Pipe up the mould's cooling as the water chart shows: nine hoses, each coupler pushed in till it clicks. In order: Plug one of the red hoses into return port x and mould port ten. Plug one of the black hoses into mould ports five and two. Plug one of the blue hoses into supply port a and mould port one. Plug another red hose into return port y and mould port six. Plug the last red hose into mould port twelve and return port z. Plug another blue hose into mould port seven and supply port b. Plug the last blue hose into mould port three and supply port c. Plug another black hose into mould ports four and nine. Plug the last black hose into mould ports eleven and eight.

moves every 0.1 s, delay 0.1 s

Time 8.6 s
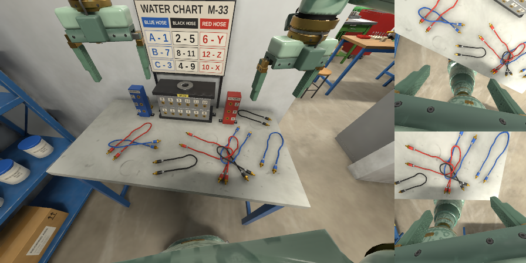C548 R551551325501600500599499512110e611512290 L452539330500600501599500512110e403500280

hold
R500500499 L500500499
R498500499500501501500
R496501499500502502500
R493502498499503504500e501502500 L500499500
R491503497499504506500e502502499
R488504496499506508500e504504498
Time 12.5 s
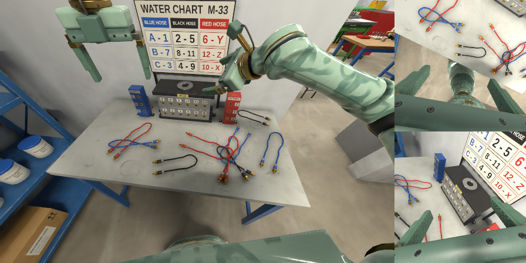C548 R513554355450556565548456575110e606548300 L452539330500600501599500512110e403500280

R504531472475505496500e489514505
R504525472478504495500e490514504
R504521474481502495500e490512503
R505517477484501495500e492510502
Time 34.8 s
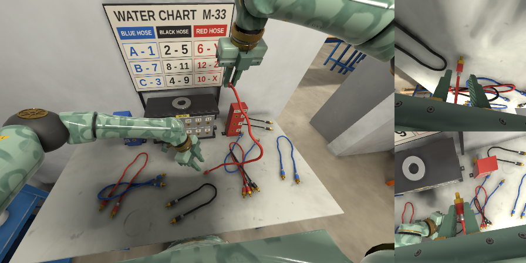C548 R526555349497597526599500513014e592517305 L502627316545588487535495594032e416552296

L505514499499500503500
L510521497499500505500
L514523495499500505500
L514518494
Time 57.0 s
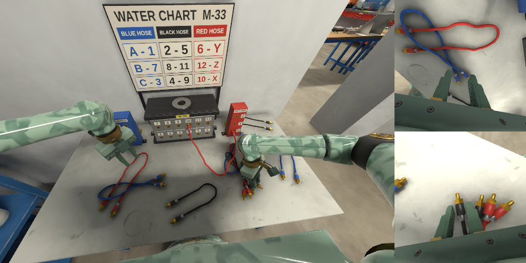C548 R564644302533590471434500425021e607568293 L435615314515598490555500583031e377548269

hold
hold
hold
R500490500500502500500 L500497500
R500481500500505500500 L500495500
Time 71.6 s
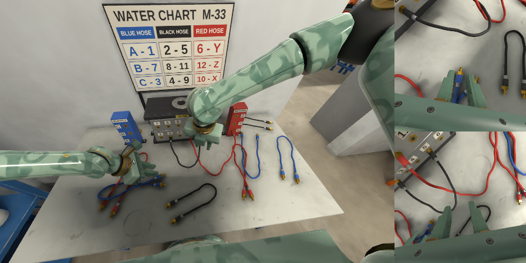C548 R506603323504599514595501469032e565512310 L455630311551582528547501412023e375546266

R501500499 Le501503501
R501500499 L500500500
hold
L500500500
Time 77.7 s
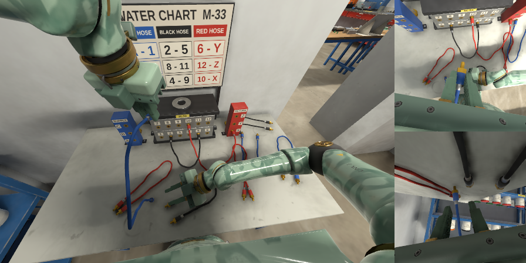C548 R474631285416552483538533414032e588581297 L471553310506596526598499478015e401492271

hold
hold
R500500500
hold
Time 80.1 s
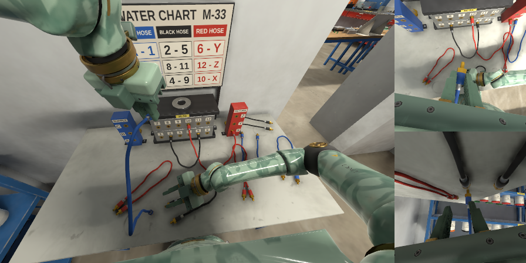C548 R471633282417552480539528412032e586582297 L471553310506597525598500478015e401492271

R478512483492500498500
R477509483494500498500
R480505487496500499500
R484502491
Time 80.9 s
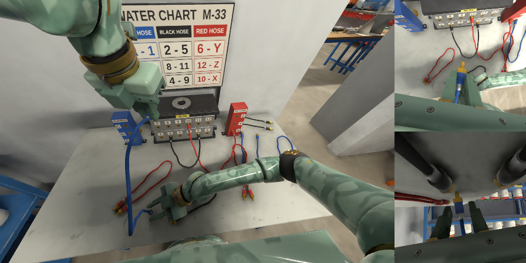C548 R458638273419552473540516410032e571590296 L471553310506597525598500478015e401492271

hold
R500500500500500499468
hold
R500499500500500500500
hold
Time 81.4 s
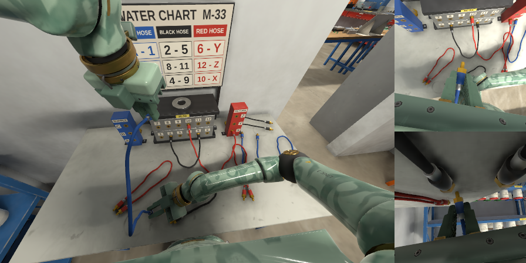C548 R458638273419553473540516410014e571590296 L471553310506597525598500478015e401492271

hold
hold
R508492503
R516485509501498498500 L499501500
R518479519505493494500e505459528 L492506503500499500500
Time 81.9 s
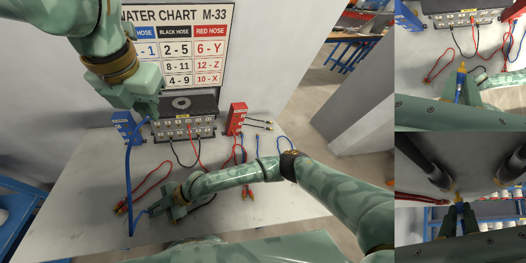C548 R459637274419553474540516410014e573589296 L471553310506597525598499478015e401492271

R515479528509488489500 L483515507501497500500
R508483536513484485500 L474527511503496500500
R502488539517481483500 L469536513504494500500
R499491539520480483500 L466543514504493499500
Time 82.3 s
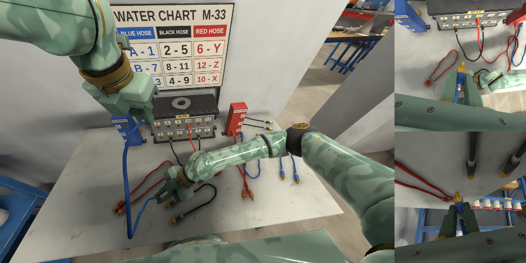C548 R465630285431566470554520419014e571570308 L465560313505596528598500482015e396496271

R497493539522481484500 L464547515505492499500
R497495538525483485500 L463549515506492500500
R497496537527484487500 L464549514507492500500
R498497536529485489500 L464550513508492500500
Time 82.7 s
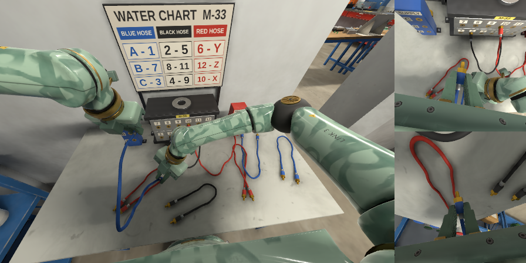C548 R465627302456587479579526444014e557554314 L450579320503594534600500493015e386509271

R498498534530486491500 L465550513509493500500
R497498534531487493500 L465550513510493500500
R496498534532488496500 L465551512510493500500
R495499535533489499500 L467552513509493501500
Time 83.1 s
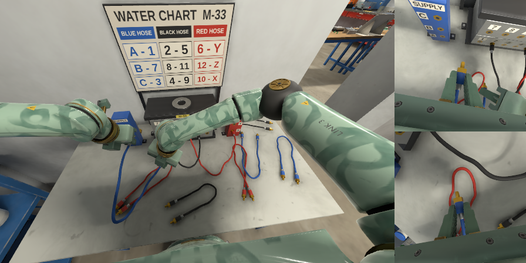C548 R464626317470595511591531475014e546545314 L435600325498589545600500503015e377526268

R493502535532490502500 L470552514509494501500
R490510533527491503500 L476549514507495501500e499531500
R488516529521493504500e496530496 L483544513505497500500e504525504
R488519520513496503500e498535494 L491534511503499500500e506519507
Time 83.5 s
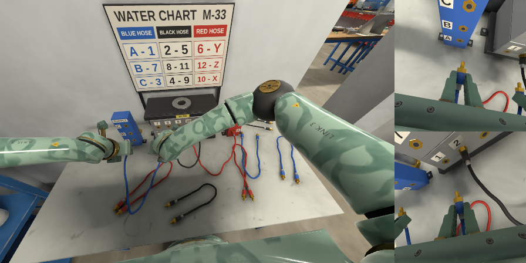C548 R461627332466582545593536504014e542547313 L423622331493584554599500512015e375541266

R491518511506498502500 L496523509e506513507
R495511504 L499511505
L500503501
hold
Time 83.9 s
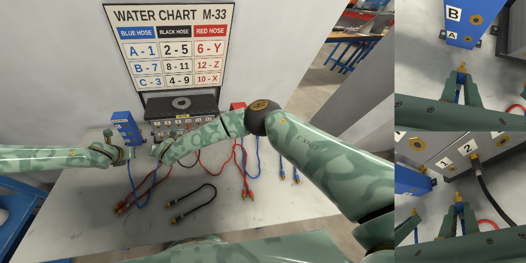C548 R457634338462576553592538513014e540557311 L420633335492582556599500513015e377546268

hold
hold
R500500499
R500501499
hold
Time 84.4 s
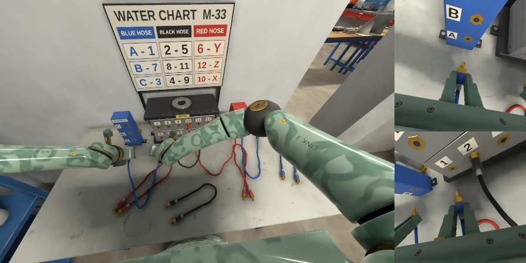C548 R457634338461576553592538513014e540557311 L420633335493582557599500513015e377546268

hold
hold
R500499505 L500499505
R500498511500500499500 L499498511499500501500e504501505
R499497518499499499500 L499497517497500501500e505503506
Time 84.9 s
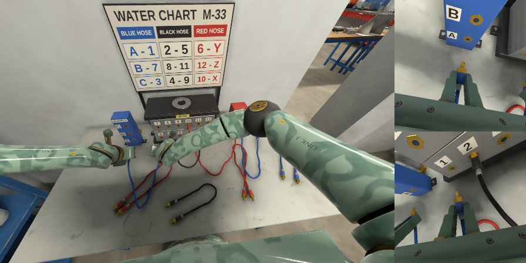C548 R456634339461576553592538513014e540557311 L420633336492582557599500513015e377546269

R499497521499499499500 L499498519e507503508
R499498518 L498499517499499500500e507499509
R498499514 L499499513e506497508
R498500511 L499500510500500500500e504500505
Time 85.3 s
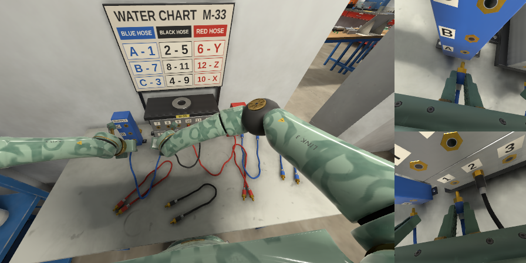C548 R456634347462577552592537513014e539555311 L419633343492584554599501513015e380547272

R498501509 L499501509
R499502507 L499502508
R499502507 L499501507
R499500507 L499500506
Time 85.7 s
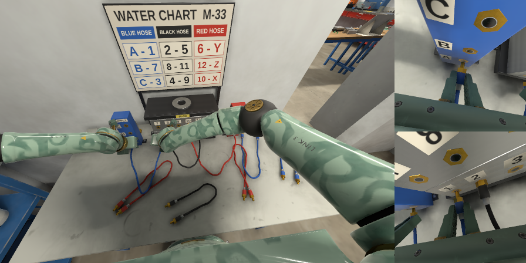C548 R455634351462577552592537513014e537556310 L419633347492584554599501513015e381547274

R500500508 L499499506
L499500506
R500501505
hold
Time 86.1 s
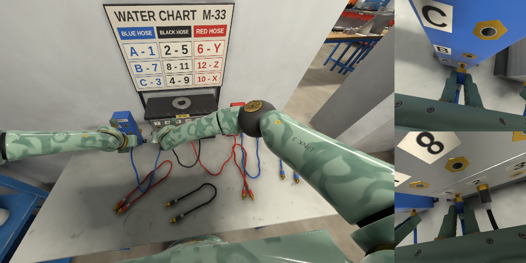C548 R455634353462577552592537513014e537556311 L418633349492584554599501514015e382547276

hold
R500501507 L499500507
R499501510 L499500511
R499501513 L498500514
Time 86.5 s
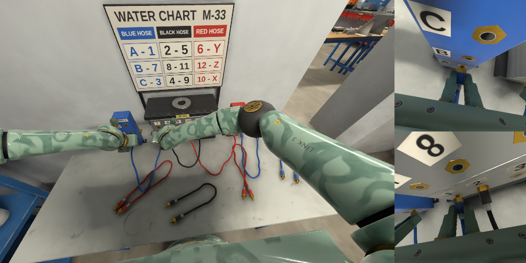C548 R455634354462577551592537513014e536557311 L418633350492584553599501514015e382547276

R498501516 L498500516
L498500516
R499501511
hold
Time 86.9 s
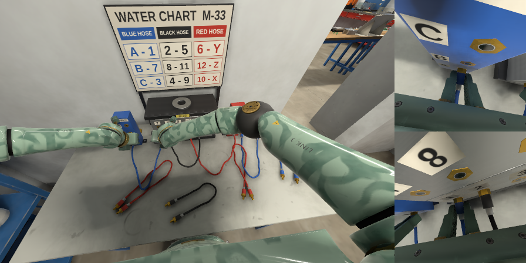C548 R454634356462578551592537513014e535557311 L418633352492585552599501514015e383547278

hold
R500500505501500500500 L499499505501500500500
R500500499500500500512 L500499500501500500511
R501500498 L500499499
R501500499
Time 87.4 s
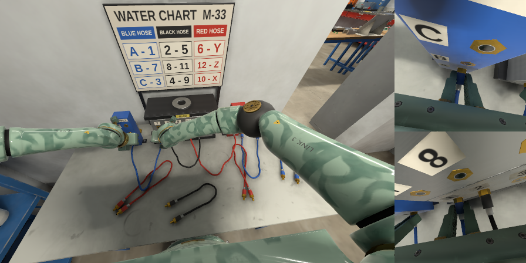C548 R455634354462578550592537513014e536556310 L418633350492585552599501514017e383547276

L500500498500499500500
hold
L500499500500500500500
R501497499 L500497499
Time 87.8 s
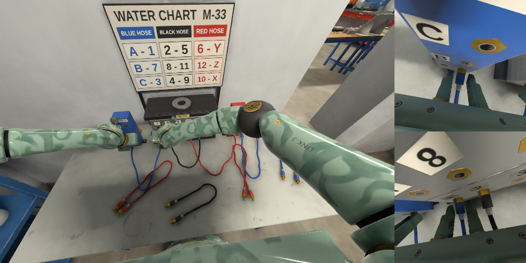C548 R455634354462578550592537513026e536556310 L418633350491585552599501514026e383547276

R505486498500499500500e506486505 L501487498
R511475495500496500500 L503476497500500500503
R521467488500487498500 L511464492499500500500e496477497
R530464481501476497497 L522459487497500500503e499473500
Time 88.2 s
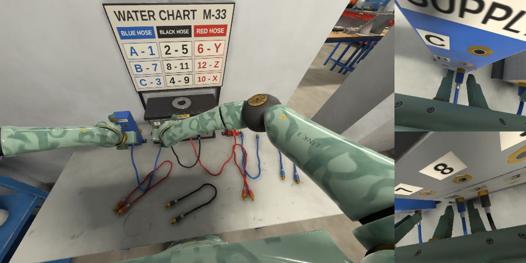C548 R457629353461578550592537515026e540551312 L418628350492585553599501514029e382544275

R535466474501465496500 L538467480496501499500e509478509
R536474469501459495500 L549482476494501499500
R529481471501463496500e521451497 L544491479495500499500
R523488477501470497500 L533495484496500499500
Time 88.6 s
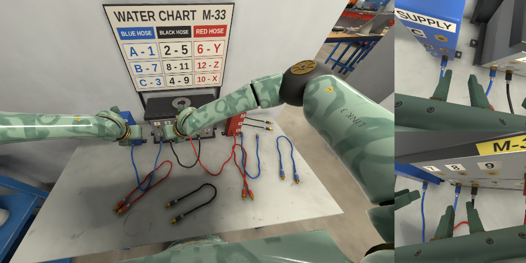C548 R470617343448580530579531553023e558534316 L432616343493587548599501513032e384536278

R520491482502475498500e517480496 L525496487496501499500
R523489481503473498500e541513499 L524497488
R532489474503465497500e562537497 L523499489497500500500
R540490469504457497500e558540493 L519501491
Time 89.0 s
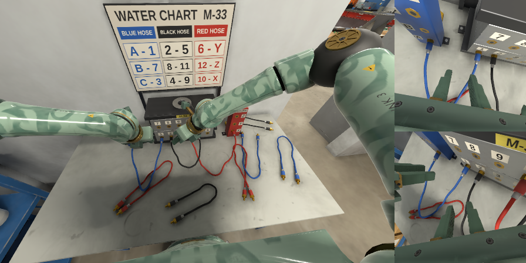C548 R480612335443582510553526581023e568525314 L445614337494589544599500513032e390534283

R543491469505454499500e547529489 L509500496
R543493469505454500500
R545494469506454501500
R548498470505454501500 L501500500
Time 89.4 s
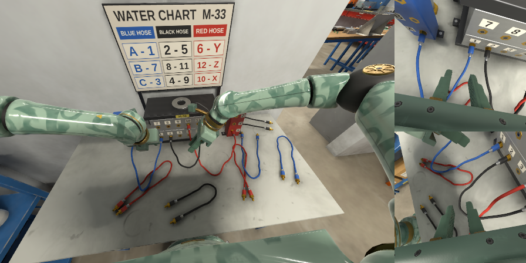C548 R496608322449584481495520598023e588538310 L449614335494590543599500513032e393533285

R551500473505454502500
R552502474504454504500e518506490
R553505475503455504500e517503490
R554508476502455504500e516504490
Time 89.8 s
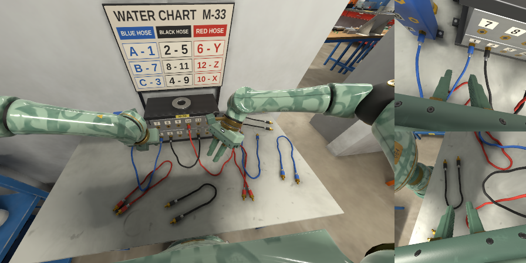C548 R517607311466584458436512576023e599542305 L449614335494590542599500513032e393533285

R555511477501455505500e513506491
R555517479499456505500
R554526480499458504500
R548535482499462503500
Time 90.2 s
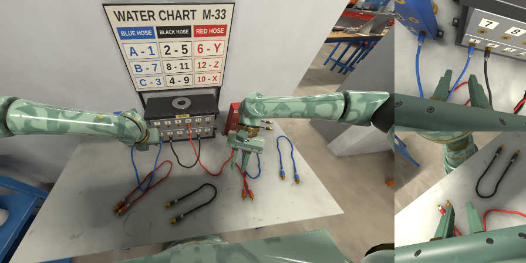C548 R539612301490583445403504523023e605544301 L449614335494590542599500513032e393533285

R535543487499472502500
R522546492499483501500
R510538497
R503525499500498500500
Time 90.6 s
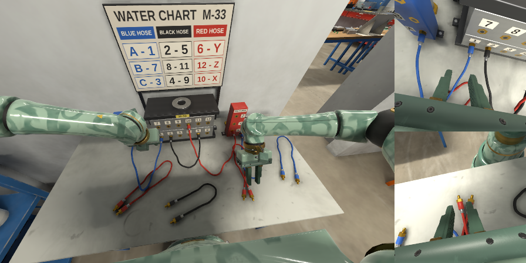C548 R554628296510582443402500482023e607554298 L449614335494590542599500513032e393533285

R500512499
hold
hold
hold
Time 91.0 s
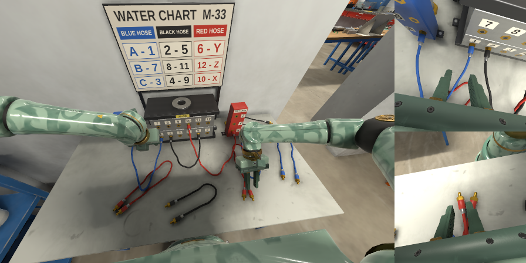C548 R555635296511581443402500480023e606558298 L449614335494590542599500513032e393533285

hold
hold
R500499500
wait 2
R501501494500500500493
R502503488
R504505482
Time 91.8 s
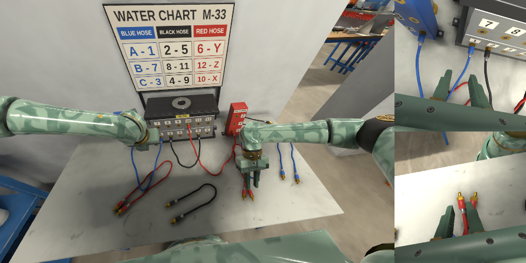C548 R555635295511582443402500480021e606558297 L449614335494590542599500513032e393533285

R504506479501500500500
R504510479
R503513482
R502514489
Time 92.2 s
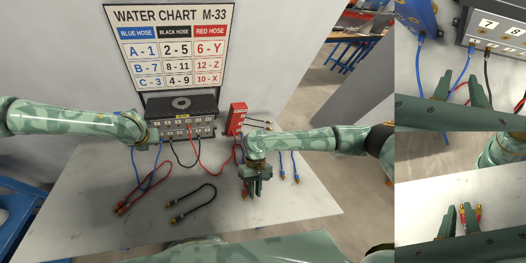C548 R556638287511582444402500480016e609560294 L449614335494590542599500513032e393533285

R501513496
R500509499
R500505500
hold
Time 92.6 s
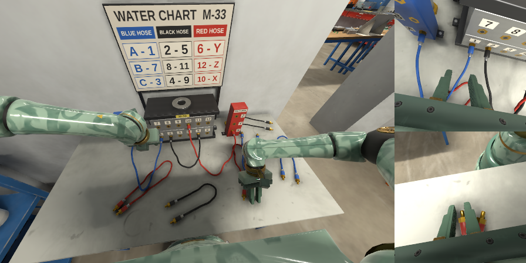C548 R557643284512582444402500480016e609563293 L449614335494590542599500513032e393533285

R500501500
R500500500500500499491
hold
R499500499500500500497
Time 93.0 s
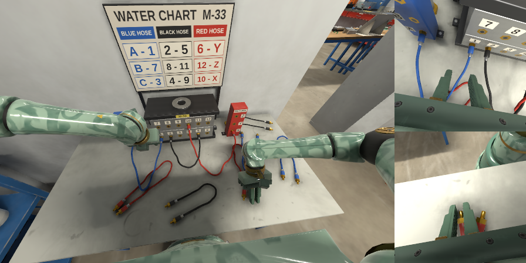C548 R557644284512582444402500480006e609563293 L449614335494590543599500513032e393533285

hold
R501500500
R505499501500500500507
R510498502
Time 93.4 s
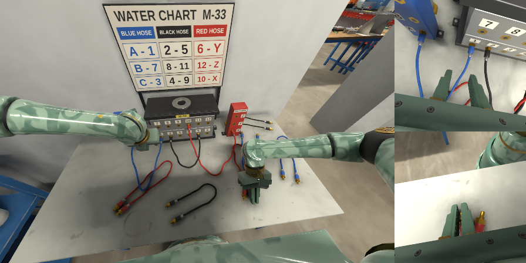C548 R557644284512582444402500480006e609563293 L449614335494590542599500513032e393533285

R512499502
R511501502500500500518
R506501501
R502499500
